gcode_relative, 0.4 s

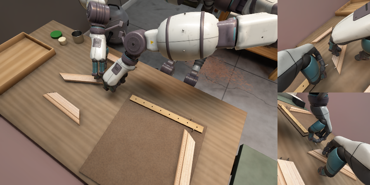R 726 -251 36, 10 5 -99, 89 45 11, 53, tips 21 21 153, 30 95 155, 5 93 154. L 759 -145 27, -15 -5 -99, -95 28 13, 0, tips 24 -49 133, 28 -66 136, 9 -56 79. Base. Camera 1097 162 640, -49 -28 -83, -53 85 3

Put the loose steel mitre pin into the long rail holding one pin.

T1 M100 (index) -0.5 -1.4 0.3
T1 M100 (middle) 0.3 1.7 0.7
T2 G91 G1 X-0.7 Y-7.2 Z-15.7
